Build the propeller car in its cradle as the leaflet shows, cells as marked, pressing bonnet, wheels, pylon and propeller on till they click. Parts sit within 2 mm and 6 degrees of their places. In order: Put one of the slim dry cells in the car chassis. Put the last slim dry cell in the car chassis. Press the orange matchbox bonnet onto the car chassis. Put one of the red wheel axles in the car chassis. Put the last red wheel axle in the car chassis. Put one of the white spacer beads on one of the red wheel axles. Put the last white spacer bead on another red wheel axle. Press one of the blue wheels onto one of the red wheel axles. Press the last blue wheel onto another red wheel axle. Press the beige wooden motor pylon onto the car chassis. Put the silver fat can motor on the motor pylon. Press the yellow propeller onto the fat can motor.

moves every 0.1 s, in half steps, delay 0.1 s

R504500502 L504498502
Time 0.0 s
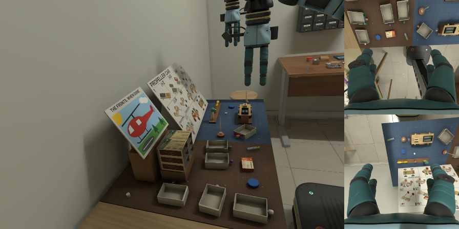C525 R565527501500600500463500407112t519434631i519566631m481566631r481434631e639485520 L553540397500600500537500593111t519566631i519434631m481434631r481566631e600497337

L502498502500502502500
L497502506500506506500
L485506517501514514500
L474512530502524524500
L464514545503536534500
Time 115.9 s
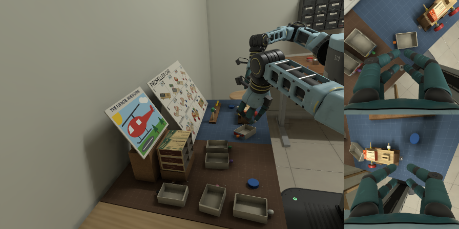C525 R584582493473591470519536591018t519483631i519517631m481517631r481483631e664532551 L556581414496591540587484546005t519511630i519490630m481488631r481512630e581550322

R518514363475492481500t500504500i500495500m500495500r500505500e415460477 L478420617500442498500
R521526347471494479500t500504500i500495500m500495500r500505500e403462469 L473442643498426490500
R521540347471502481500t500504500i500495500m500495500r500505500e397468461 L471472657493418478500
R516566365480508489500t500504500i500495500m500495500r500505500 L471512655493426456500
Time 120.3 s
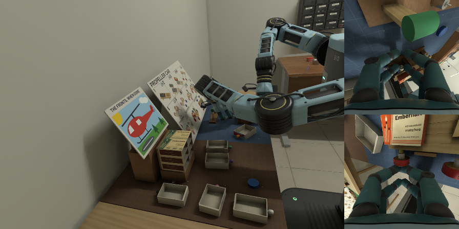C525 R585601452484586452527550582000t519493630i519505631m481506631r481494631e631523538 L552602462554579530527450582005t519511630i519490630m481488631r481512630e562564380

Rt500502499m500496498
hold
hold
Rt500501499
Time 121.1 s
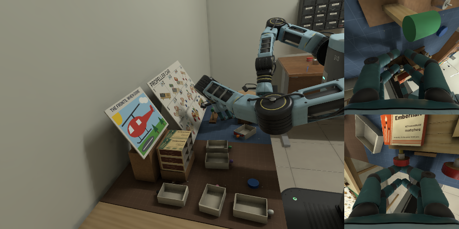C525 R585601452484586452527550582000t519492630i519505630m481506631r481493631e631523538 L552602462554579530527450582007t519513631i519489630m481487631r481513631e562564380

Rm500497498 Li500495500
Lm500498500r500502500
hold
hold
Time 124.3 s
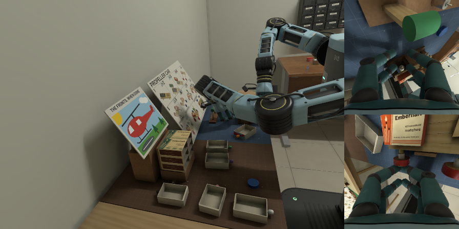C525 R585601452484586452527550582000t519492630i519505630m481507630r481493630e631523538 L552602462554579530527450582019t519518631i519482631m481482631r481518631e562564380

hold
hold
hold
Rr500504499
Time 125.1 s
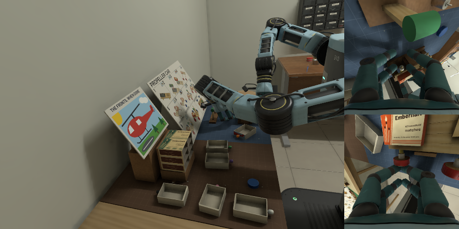C525 R585601452484586452527550582000t519492630i519505631m481507630r481494630e631523538 L552602462554579530527450582019t519518631i519482631m481482631r481518631e562564380

R526468503502490500500
R521438515502476500500t500501500i500498499m500497499r500502499 L500494498
R505400532502450500500t500494500i500506500m500505500r500494500 L492482494
R488374546500426500500t500484501i500518501m500517501r500483501 L486470488
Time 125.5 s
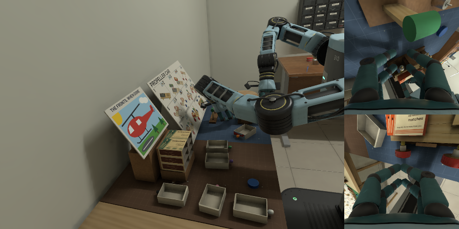C525 R588596453486587452523550584000t519492630i519505631m481507631r481494631e634523540 L552602462554579530527450582019t519518631i519482631m481482631r481518631e562564380

R474364561500404498500t500480501i500524501m500522501r500478501e492506498 L486458486500500502500
R464372571498398502500t500485500m500518500r500482500 L502448488502496506500t500495500i500504500m500505500r500495500
R459398585501404518500 L548430496504492514500
R455430598499418538500 L596426505509488522500t500495500i500504500m500505500r500495500
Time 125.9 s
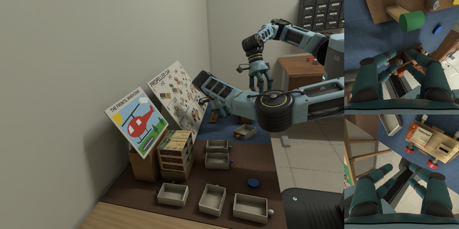C525 R585576463508588452483548586037t519473631i519526632m481526632r481474632e636524541 L550596461553579531527450582018t519517631i519483631m481483631r481517631e561562379

R452462610496436556500i500501499m500501500r500499500 L638440511509484528500t500495500i500504500m500505500r500495500
R452492616488452570500 L663466515511482530500t500495500i500504500m500505500r500495500
R450524620479472581500t500501500 L671496516511482530500t500495500i500504500m500505500r500495500
R452556616471490589500 L663524519513484530500t500495500i500504500m500505500r500495500
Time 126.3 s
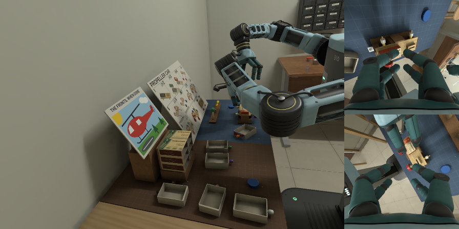C525 R576567479503588452438539568043t519470631i519529631m481529631r481470631e640529545 L568586463537585538527451583006t519510631i519488631m481489631r481511631e560560369

R459592601463504593500 L637560521511486526500t500496500i500504500m500505500r500495500
R467618581459510593500 L599580523511488520500i500504500
R472634561463510585500 L549572520506492512500i500504501
R475630543470510569500 L513548516504496506500t500498499i500501499m500503499r500497499
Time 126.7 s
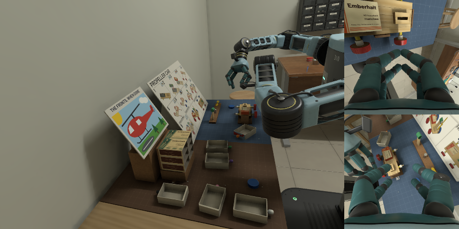C525 R568580496465567435421517559042t519471631i519529631m481529631r481471631e661544553 L591594467519587546528451583000t519505632i519491631m481493632r481507632e560561370

R479606523483510545500 L496524510t500496498i500505498m500507497r500493497
R484574507493508524500 Lm500506497
R492540496 L498502500t500496498i500505498m500507497r500493497
hold
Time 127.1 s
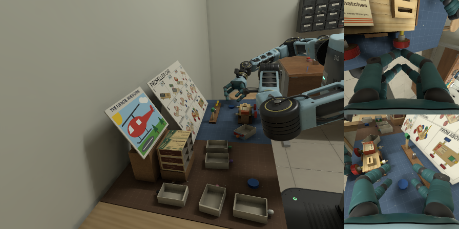C525 R563597500445543429421501561042t519471631i519529631m481529631r481471631e666553553 L592601470516587547527450582000t519505631i519492631m481494632r481506632e561564371

R500504496500502500500
R502500498
hold
Lm500506497r500494497
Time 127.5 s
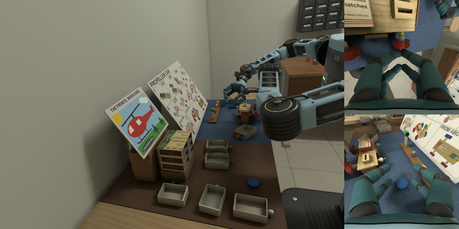C525 R563599500443542429422500562042t519471631i519529631m481529631r481471631e666554553 L592601470516587547528450582000t519504631i519492631m481494631r481506632e561564371

hold
hold
L502498496t500497499
Li500504498m500505498
Lr500495498
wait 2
R498506494
R494514492 Lt500498498
R494520492 Li500504498m500504497
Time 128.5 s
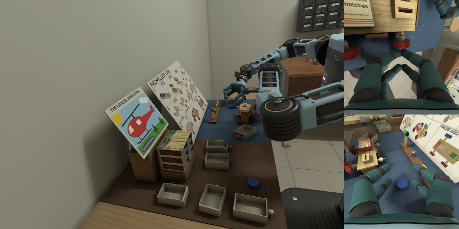C525 R563600500443542429422500562042t519471631i519529631m481529631r481471631e666554553 L592601469516587547528450582000t519504631i519492631m481494631r481506631e561564371

R496522494 Lr500496497
R498520494
R500514496 Lr500496498
hold
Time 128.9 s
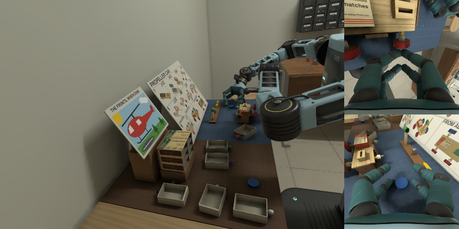C525 R562603499443542429422500562042t519471631i519529631m481529631r481471631e664555553 L592601469516587547528450582000t519505630i519492631m481494630r481506631e561564371

hold
hold
Rt500504500i500496500m500495500r500505500 Lr500496498
Lt500498499
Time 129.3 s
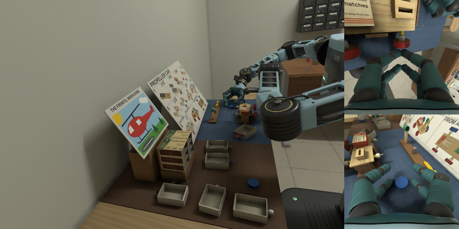C525 R562604499443542429422500562042t519471631i519529631m481529631r481471631e664556552 L592600469516587547528450582000t519505630i519492631m481494630r481506631e561564371

Rt500505500i500496500m500495500r500505500
Rt500504500i500496500m500495500r500505500 Li500503498
Rt500504500i500496500m500495500r500505500
Rt500500501i500499500m500498499r500502499
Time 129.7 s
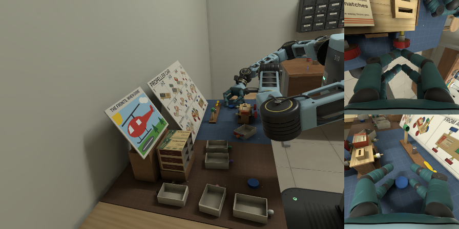C525 R562604499443542429422500562031t519477631i519524631m481524631r481475631e664556552 L592601469516587547528450582000t519505630i519492630m481494630r481506630e561564371

Rt500503499i500495499m500494498r500507498 Li500503499
Rt500507498i500490498m500489497r500512497 Lm500503498
Lr500497498
Rm500491498
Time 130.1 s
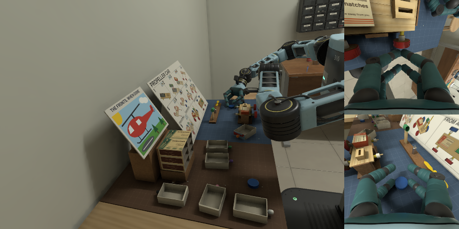C525 R562604499443542429422500562019t519483630i519517630m481520630r481478631e664556552 L592601469516587547528450582000t519505630i519492630m481493630r481506630e561564371

Rt500496502i500505502m500500501r500501501 Lm500504499
Rm500501501
hold
Rt500498500r500502500
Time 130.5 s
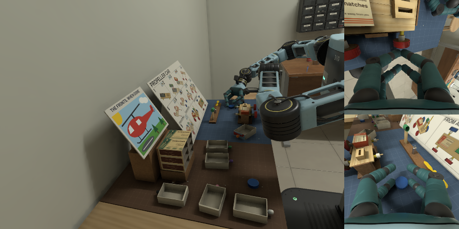C525 R562604499443542429422500562022t519480631i519519631m481522631r481478631e664556552 L592600469516587547528450582000t519505630i519492630m481494630r481507630e561564371

Rm500499500
hold
Rm500498500
R500486496504504496500r500503499e506502500
R500458494510510490500e510486502
R500434490519522477500
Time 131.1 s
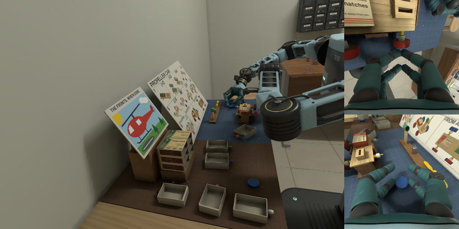C525 R562604499443543430422500563025t519479631i519521631m481522632r481478632e664556552 L592601469516587547528450582000t519505630i519492630m481494630r481507630e561564371

R497426484529532465500m500497499
R493428480535542455500
R483434477536552443500m500496499
R475440473538560435500 L500500498
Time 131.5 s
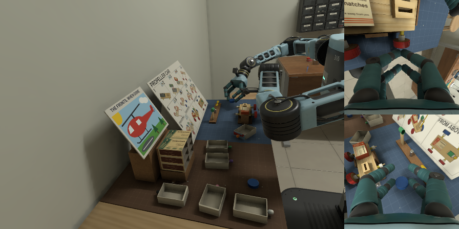C525 R562594497444562445432504573025t519479631i519521631m481522632r481479631e664550553 L592600469516587547528450582000t519505630i519492630m481494630r481507630e561564371

R467454463534562427500m500496499
R463468455530562423500r500503499e322428436
R460488449521560419500m500496499e323436414
R462504449515558415500r500504499
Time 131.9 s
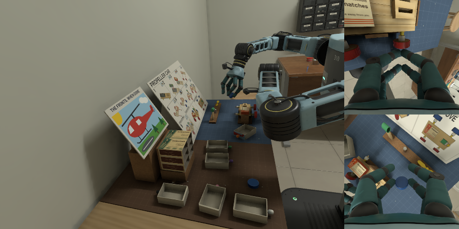C525 R557587493462589475463510592025t519479631i519521631m481522631r481478631e642540548 L592601469516587547528450582000t519505630i519492630m481494630r481507630e561564371

R468524453505556416500m500495499
R475542461497554416500
R481562473487550418500
R489574482481548423500m500495498
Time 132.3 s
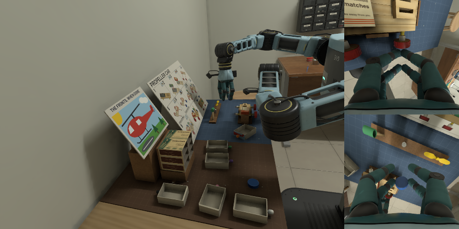C525 R552590486503599486500514599025t519479631i519521631m481521631r481478631e617536531 L592601469516587547528450582000t519505630i519492630m481494630r481507630e561564371

R502568488482536443500
R514552490489524466500
R516530493493512484500r500505499
hold
